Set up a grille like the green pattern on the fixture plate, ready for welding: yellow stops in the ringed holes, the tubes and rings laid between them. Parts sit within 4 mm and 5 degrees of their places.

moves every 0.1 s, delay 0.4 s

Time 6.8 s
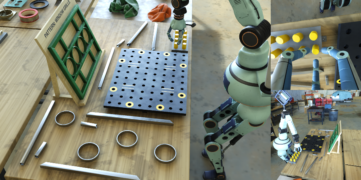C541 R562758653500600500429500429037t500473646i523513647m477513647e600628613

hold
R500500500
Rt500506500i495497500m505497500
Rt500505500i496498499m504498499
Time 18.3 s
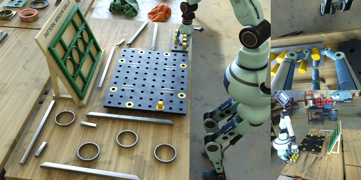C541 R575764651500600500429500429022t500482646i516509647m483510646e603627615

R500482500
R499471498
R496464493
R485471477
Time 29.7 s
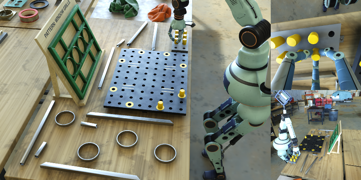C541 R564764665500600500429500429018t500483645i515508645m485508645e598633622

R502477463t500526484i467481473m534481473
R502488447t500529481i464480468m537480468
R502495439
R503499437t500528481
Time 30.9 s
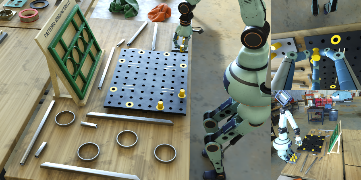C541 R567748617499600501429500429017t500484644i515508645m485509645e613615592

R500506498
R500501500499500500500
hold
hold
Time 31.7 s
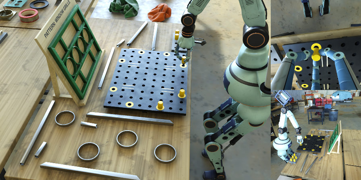C541 R568753600500600500429500429017t500484644i515508645m485509645e610616588

R500504500
R500504500
R500504500
R500505500
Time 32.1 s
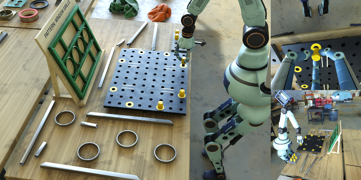C541 R568755600499600499429498429017t500484644i515508645m485509645e609616589

R500505500
R500504500
R500504500
R500504500t500527483i463480468m536479468
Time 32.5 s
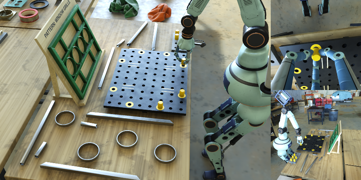C541 R567757600498600498429497429017t500484644i515508645m485509645e608617589

R500503500
hold
hold
R500501500t500515493i479489487m521488487
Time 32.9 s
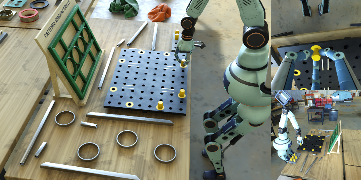C541 R567759600498600498429497429017t500484644i515508645m485509645e605618590

Rt500499500i499500500m501500500
Rt500498500i502501500m498501500
Rt500496500i503502500m497502500
Rt500493500i506503500m495503500
Rt500491501i507504500m494504500
Rt500494502i505503501m495503501
hold
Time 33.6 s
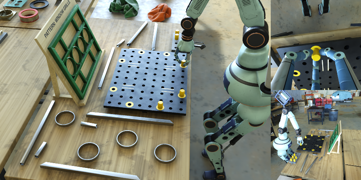C541 R567759600498600498429497429022t500482645i517510646m483510646e605619590

R500496500
R500489500
R503482506
R508476517500501500500
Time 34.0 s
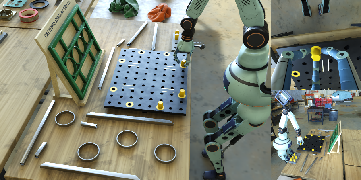C541 R567760600498600498429497429036t500474646i523513646m478513646e605619590

R514478530
R519487542500502499500
R522494550500503499500
R523497552501503499500
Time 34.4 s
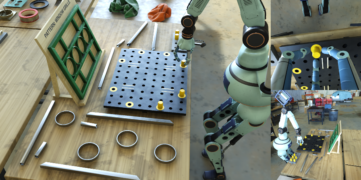C541 R568754602498600498429497430038t500473647i524514647m477514646e612615589

R524498553502503499500
R525499552
R524499550501502499500
R521499544501502499500
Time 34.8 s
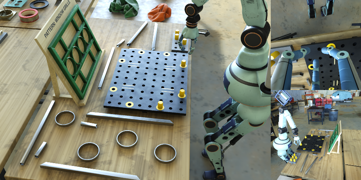C541 R575749618498600497427497432038t500473647i524514647m477514646e616614592

R515499534501502499500
R510499522
R506500512501501499500
R502500505
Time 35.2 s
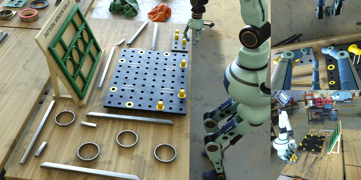C541 R586748640499600498425498434038t500473647i524514647m477514646e617615600

hold
hold
hold
B504498499
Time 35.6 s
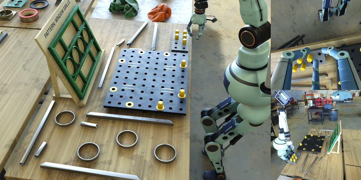C541 R591747651500600499423499436038t500473647i524514647m477514646e618616605

B515492498
B528485497
B536480496
B534480495
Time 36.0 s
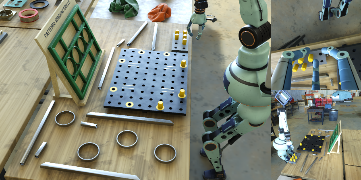C541 R591747652500600499423500436038t500473647i524514647m477514646e618616605

B525486496
B510494499
hold
hold
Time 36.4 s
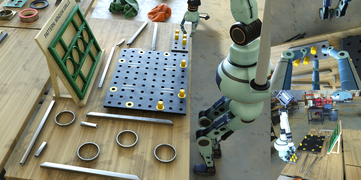C541 R580747660500600499422500437038t500473647i524514647m477514646e609616612

hold
hold
hold
hold
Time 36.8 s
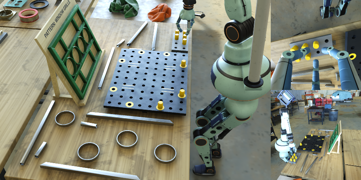C541 R577747663500600500422500437038t500473647i524514647m477514646e603616617

R500501500
R500507500
R500514500
R500520500
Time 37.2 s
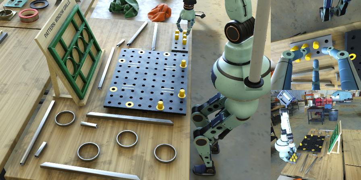C541 R577747664500600499422500437038t500473647i524514647m477514646e603616617

R500524500
R499524500
R499521500
R500517500
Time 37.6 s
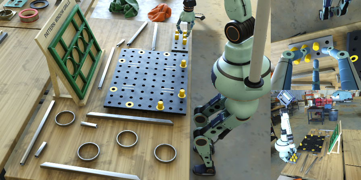C541 R577753664500600499422500437038t500473647i524514647m477514646e600619621

R500513499
R501507499
R500502500501500500500
R500500500
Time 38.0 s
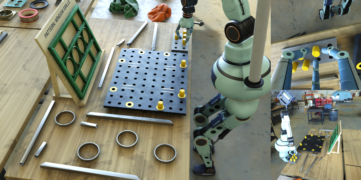C541 R577761664500600499422500437038t500473647i524514647m477514646e596622626

hold
Rt500506500i495497500m505497500
Rt500505499i496498499m504498499
Rt500514494i482490492m517490492
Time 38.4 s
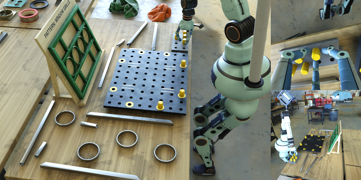C541 R577764664500600500422500437038t500473647i524514647m477514646e595624628

Rt500505500i496498500m504498500
Rm499501501
Rt500508497i490494495m510494495
Rt500520488i474485481m526485482
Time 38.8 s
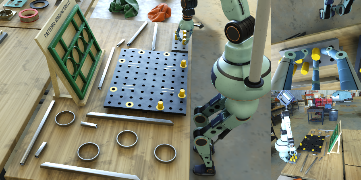C541 R577764664500600500422500437025t500480645i518510645m482510645e595624628

Rt500529480i464479468m536479469
R500498500i466480470m534480471
R500492500i467481471
R500484500t500526482
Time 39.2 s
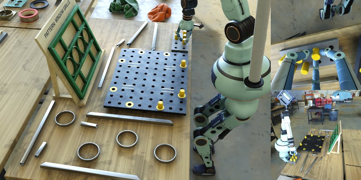C541 R577764664500600500422500437020t500483646i516509645m484510645e595624628

R500473500
R497467497
R486471484
R473480470
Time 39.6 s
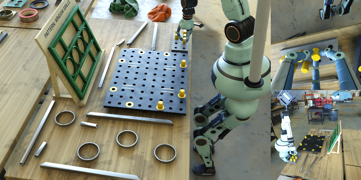C541 R577762664500600500422500437018t500484644i514509644m485509644e595623627

R465491462
R463498458
R461500456
R461500456
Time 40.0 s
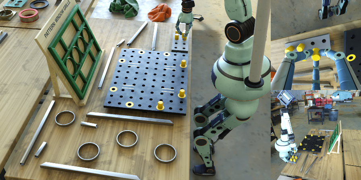C541 R571749657500600501422500437018t500484644i514509644m485509644e601616614

R465504461
R472508469
R483512482
R493514492
